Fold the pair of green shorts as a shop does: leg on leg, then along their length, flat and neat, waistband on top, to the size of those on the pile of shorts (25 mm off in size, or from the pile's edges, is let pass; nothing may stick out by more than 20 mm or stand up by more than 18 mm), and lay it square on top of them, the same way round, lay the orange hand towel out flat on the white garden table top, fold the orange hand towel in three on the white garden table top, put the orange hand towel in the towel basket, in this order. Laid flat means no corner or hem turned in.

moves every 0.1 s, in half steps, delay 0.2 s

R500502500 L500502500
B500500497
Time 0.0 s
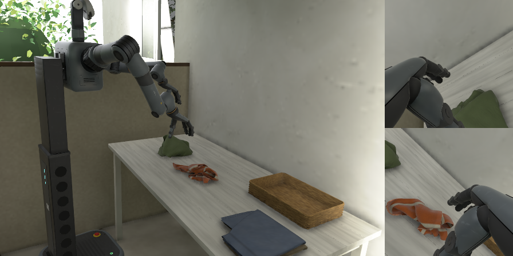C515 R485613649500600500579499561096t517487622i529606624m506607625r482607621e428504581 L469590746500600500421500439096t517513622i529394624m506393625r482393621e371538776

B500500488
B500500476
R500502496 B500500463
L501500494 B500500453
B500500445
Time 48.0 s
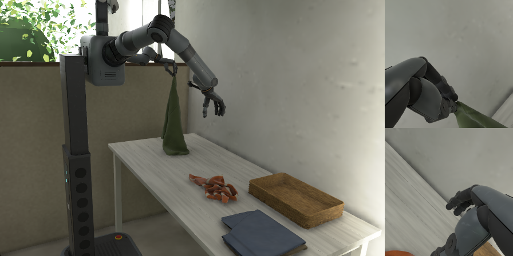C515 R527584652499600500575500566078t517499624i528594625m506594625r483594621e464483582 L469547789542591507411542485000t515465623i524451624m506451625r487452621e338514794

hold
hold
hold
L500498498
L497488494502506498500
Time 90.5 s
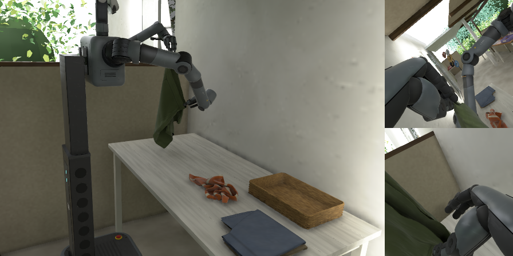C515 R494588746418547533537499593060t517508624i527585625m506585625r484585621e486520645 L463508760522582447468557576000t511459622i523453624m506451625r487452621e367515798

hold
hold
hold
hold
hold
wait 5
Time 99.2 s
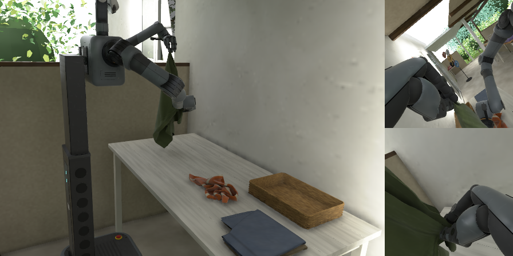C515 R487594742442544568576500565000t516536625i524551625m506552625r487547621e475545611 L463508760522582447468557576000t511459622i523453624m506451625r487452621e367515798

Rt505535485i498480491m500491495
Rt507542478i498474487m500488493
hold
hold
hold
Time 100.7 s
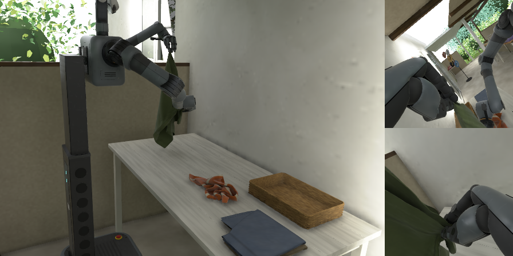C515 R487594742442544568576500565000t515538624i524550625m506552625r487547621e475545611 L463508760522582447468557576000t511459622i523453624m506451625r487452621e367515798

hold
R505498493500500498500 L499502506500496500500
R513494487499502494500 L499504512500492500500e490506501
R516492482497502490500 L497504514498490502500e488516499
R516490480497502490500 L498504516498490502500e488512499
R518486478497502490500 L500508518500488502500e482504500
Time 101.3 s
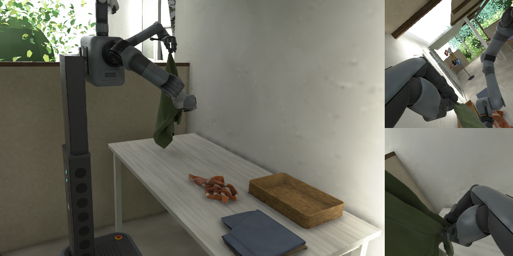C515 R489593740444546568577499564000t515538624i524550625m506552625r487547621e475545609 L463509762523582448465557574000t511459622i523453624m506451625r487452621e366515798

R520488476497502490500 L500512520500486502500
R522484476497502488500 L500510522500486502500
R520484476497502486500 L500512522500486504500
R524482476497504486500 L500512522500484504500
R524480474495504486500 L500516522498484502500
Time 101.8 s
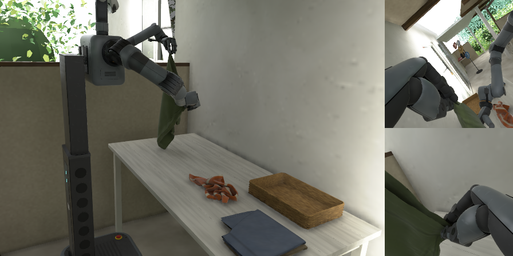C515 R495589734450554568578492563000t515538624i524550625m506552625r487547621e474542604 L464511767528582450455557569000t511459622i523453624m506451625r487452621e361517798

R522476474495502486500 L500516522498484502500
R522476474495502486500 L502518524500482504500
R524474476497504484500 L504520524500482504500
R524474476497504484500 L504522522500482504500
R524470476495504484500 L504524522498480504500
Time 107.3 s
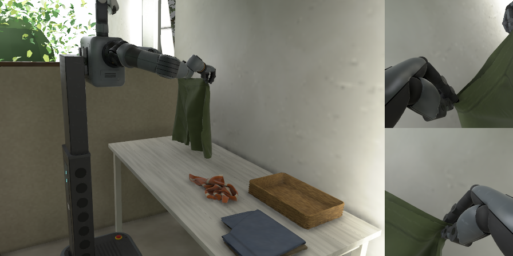C515 R522546711511583555568453557000t515538624i524551625m506552625r487547621e471521585 L477546788545587479412547508000t511459621i523453624m506450625r487452621e346509797

hold
hold
hold
hold
hold
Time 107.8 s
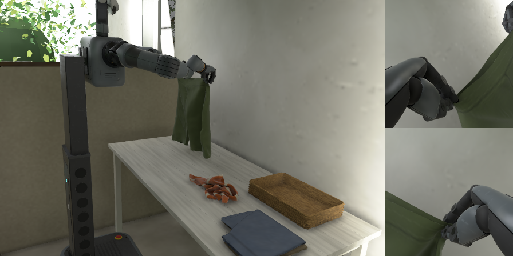C515 R522546711511583555568453557000t515538624i524551625m506552625r487547621e471521585 L477546788545587479412547508000t511459621i523453624m506450625r487452621e346509797

hold
hold
hold
hold
hold
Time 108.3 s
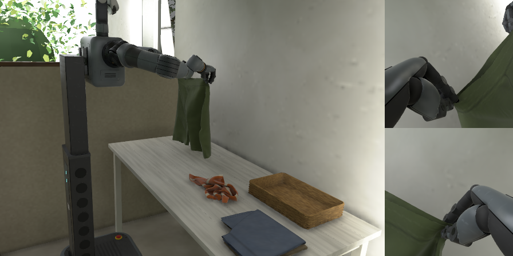C515 R522546711511583555568453557000t515538624i524551625m506552625r487547621e471521585 L477546788545587479412547508000t511459621i523453624m506450625r487452621e346509797

hold
hold
hold
hold
hold
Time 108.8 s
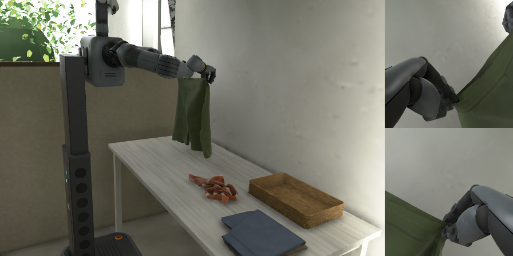C515 R522546711511583555568453557000t515538624i524551625m506552625r487547621e471521585 L477546788545587479412547508000t511459621i523453624m506450625r487452621e346509797

hold
hold
hold
hold
hold
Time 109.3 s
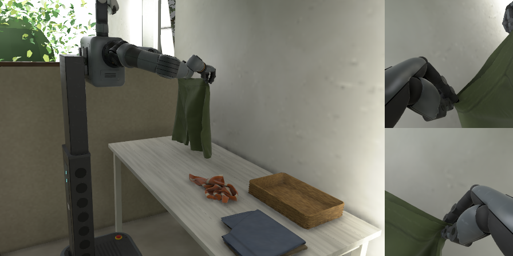C515 R522546711511583555568453557000t515538624i524551625m506552625r487547621e471521585 L477546788545587479412547508000t511459621i523453624m506450625r487452621e346509797

hold
B496500500
B490500500
B482500500
R491496495502500498500 B474500500
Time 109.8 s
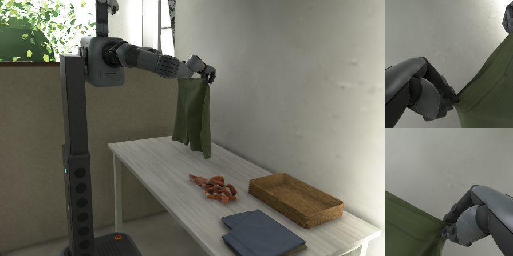C515 R521547711511583554568454557000t515538624i524551625m506552625r487547621e471521585 L477546788545587479412547508000t511459621i523453624m506450625r487452621e345509796

B466500500
B459500500
B453500500
B448500500
B443500500
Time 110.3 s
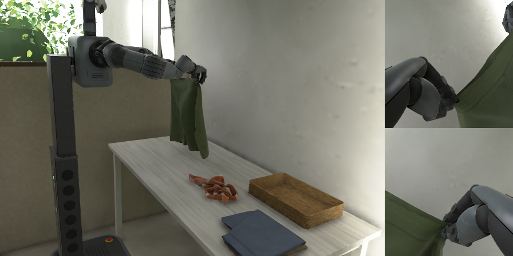C515 R506546702512583555568453557000t515538624i524551625m506552625r487547621e457521577 L461546779545587479412547508000t511459621i523453624m506450625r487452621e332509789

B438500500
B435500500
B432500500
B430500500
B429500499
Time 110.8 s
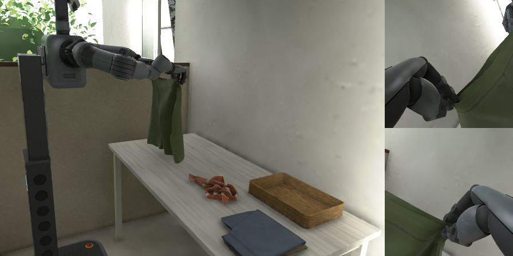C515 R477546685512583555568453557000t515538624i524551625m506552625r487547621e429521561 L432546763545587479412547508000t511459621i523453624m506450625r487452621e304509773

B430500499
B431500500
B433500500
B436500500
B440500500
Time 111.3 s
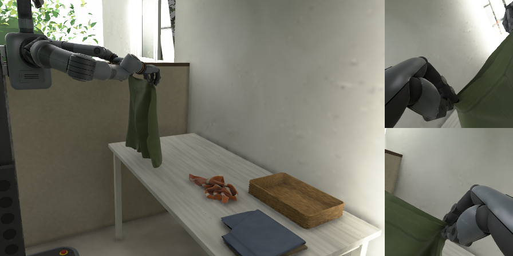C515 R443546666512583555568453556000t515538624i524551625m506552625r487547621e395521542 L398546743545587479412547508000t511459621i523453624m506450625r487452621e270509754

B445500500
B449500500
B455500500
B461500500
B468500500
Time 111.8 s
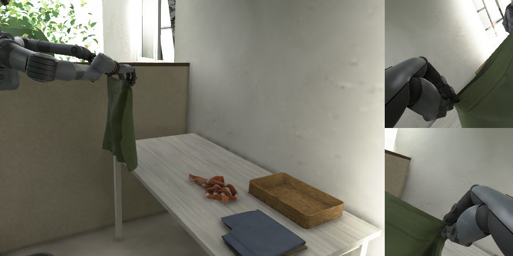C515 R415546650512583555568453556000t515538624i524551625m506552625r487547621e367521526 L371546727545587479412547508000t511459621i523453624m506450625r487452621e242509738

B476500500
B484500500
B491500500
hold
hold
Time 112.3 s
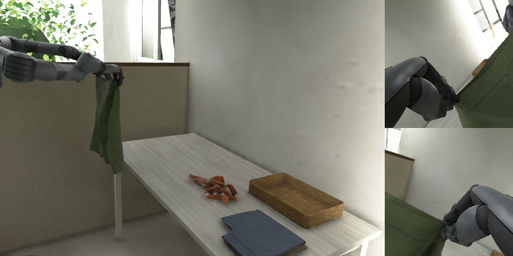C515 R402546643512583555568452556000t515538624i524551625m506552625r487547621e353521518 L358545720545587479412547508000t511459621i523453624m506450625r487452621e228509730

hold
hold
hold
hold
hold
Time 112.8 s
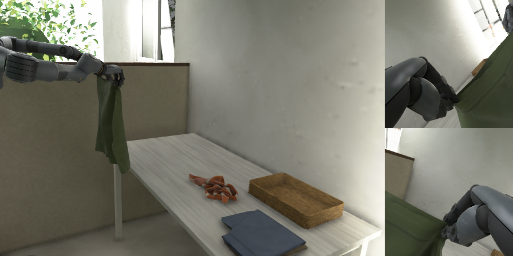C515 R404546644512583555568453556000t515538624i524551625m506552625r487547621e352521517 L359546721545587479412547508000t511459621i523453624m506450625r487452621e228509729

hold
hold
hold
hold
hold
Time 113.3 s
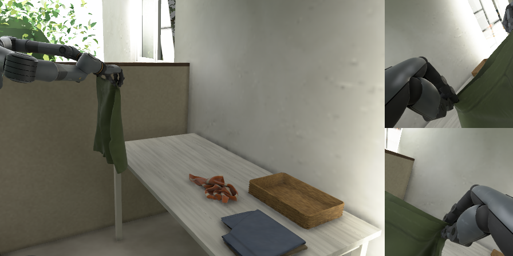C515 R403546644512583555568453556000t515538624i524551625m506552625r487547621e352521517 L359546721545587479412547508000t511459621i523453624m506450625r487452621e228509729

hold
hold
R500508500 L500506500
R500518500e500516500 L500516500e500514500
R500526500e500526500 L500526500e500528500
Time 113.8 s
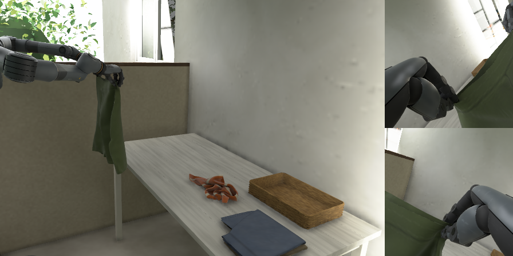C515 R403546643512583555568453556000t515538624i524551625m506552625r487547621e352521517 L359546721545587479412547508000t511459621i523453624m506450625r487452621e228509729

R498534500e500532500 L498534500e500534500
R498540500e500538500 L498542500e500536500
R498548498e500546500 L498548500e500542500
R500548498e500546500 L500548500e500544500
R500546500e500544500 L500546500e500544500
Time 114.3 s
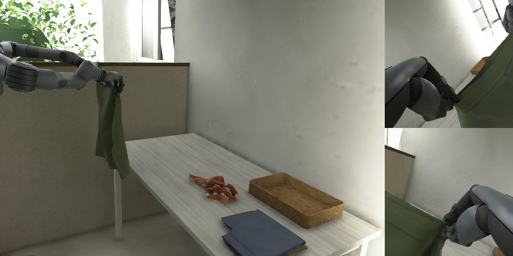C515 R403556644512583555568453556000t515538624i524551625m506552625r487547621e352529517 L359555721545587479412547508000t511459621i523453624m506450625r487452621e228516729

R500544500e500544500 L500544498e500544500
R500540500e500542500 L498542498e500542500
R498540498e500540500 L498542500e500540500
R498542498e500540500 L498542500e500542500
R500544498e500542500 L500542500e500542500
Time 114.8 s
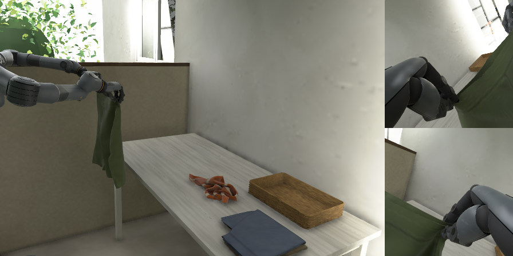C515 R403568644512583555568453556000t515538624i524551625m506552625r487547621e352542518 L359568720545587479412547508000t511459621i523453624m506450625r487452621e228528729

R500544500e500542500 L500544500e500542500
R500542500e500540500 L500540500e500540500
R498538500e500538500 L498538500e500538500
R498538498e500538500 L498538498e500538500
R498542498e500540500 L498542498e500540500
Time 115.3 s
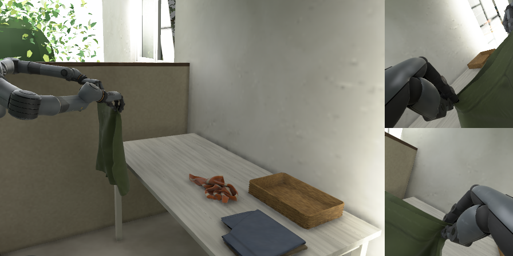C515 R403580644512583555568453556000t515538624i524551625m506552625r487547621e352553517 L359579721545587479412547508000t511459621i523453624m506450625r487452621e228540729

R500540498e500540500 L500540500e500540500
R500538500e500538500 L500540500e500540500
R500538500e500536500 L498538500e500538500
R500536500e500534500 L498536500e500534500
R498534498e500534500 L498534500e500534500
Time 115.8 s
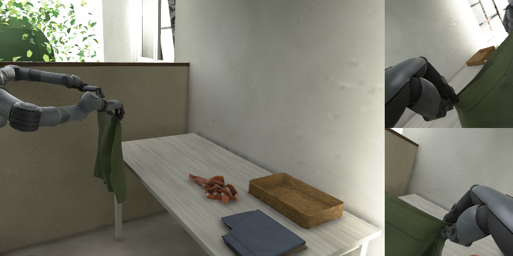C515 R403591644512583555568453556000t515538624i524551625m506552625r487547621e352564517 L359590721545587479412547508000t511459621i523453624m506450625r487452621e228551729

R498536498e500534498 L500534500e500536500
R500538498e500538500 L500538500e500538500
R500536500e500536500 L500538500e500536500
R500528500e502528500 L498530500e498532500
R498518500e502518498 L498518500e498524500
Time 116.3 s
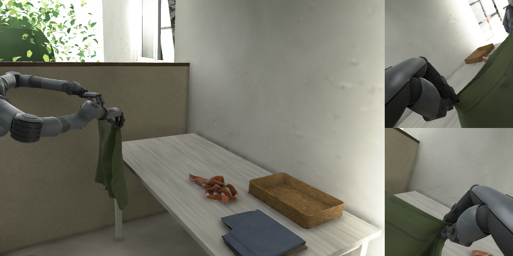C515 R403601643512583555568453556000t515538624i524551625m506552625r487547621e352574517 L359600721545587479412547508000t511459621i523453624m506450625r487452621e228561729

R498508498e500508498
hold
hold
hold
hold
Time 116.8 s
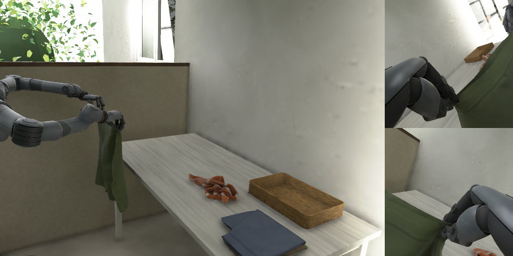C515 R403603643512583555568453556000t515538624i524551625m506552625r487547621e352578517 L359603721545587479412547508000t511459621i523453624m506450625r487452621e228566729

hold
hold
hold
hold
hold
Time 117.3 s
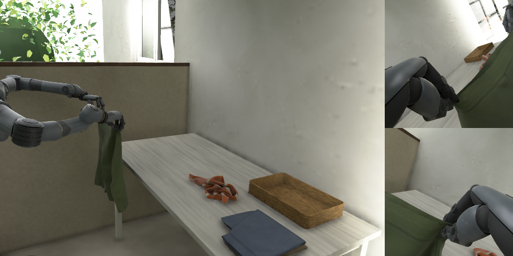C515 R403604643512583555568453556000t515538624i524551625m506552625r487547621e352579517 L359603721545587479412547508000t511459621i523453624m506450625r487452621e228566729

hold
R500518500498502500500 L500518500500498502500
R500536500496502502500 L500536500502496504500
R502550502494502503500 L502550500502496504500
R502556502494504503500 L502556502503494506500
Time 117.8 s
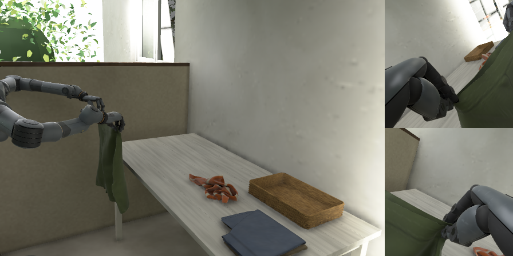C515 R403606643512583554568454556000t515538624i524551625m506552625r487547621e353579518 L359606721544587480412546507000t511459621i523453624m506450625r487452621e228566729

R502560502494504503500 L502562502503494508500
R502566500492504503500 L502566502503494506500
R504570500492504503500 L502570502503492506500
R502572502492504503500 L502574504503492508500
R502574502490504503500 L502576504503492508500
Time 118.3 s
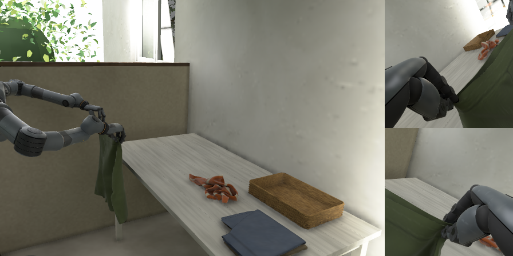C515 R404623644511587548571459557000t515538624i524551625m506552625r487547621e352588521 L360622721540590484409541504000t511459621i523453624m506450625r487452621e230573730

R504576502490506503500e500530520 L502578502503492508500
R504574502492506503500 L504574504503492508500
R502574502492504503500 L502574504503494508500
R502572502492504505500 L502572502503494508500
R504566502492504503500 L502568502503492508500
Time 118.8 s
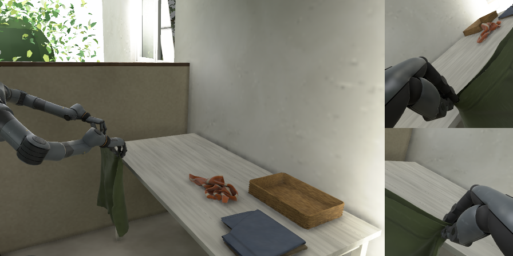C515 R405643644511591540575466556000t515538624i524551625m506552625r487547621e352598526 L360643722534594489406533498000t511459621i523453624m506450625r487452621e233588728

R504560502492504503500 L502562502503494506500
R502556500494504503500 L502556502503494506500
R502550500494504503500 L502550502503494506500
R502540500494504501500 L502540502502496504500
R500522500 L500524500502498502500
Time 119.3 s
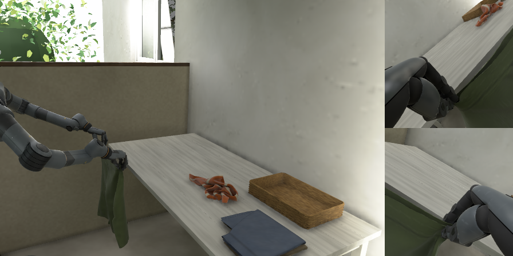C515 R406661645509594533578473556000t515538624i524551625m506552625r487547621e350607532 L361661723528596492404527493000t511459621i523453624m506450625r487452621e237600723

R500508498500500500500
hold
hold
hold
hold
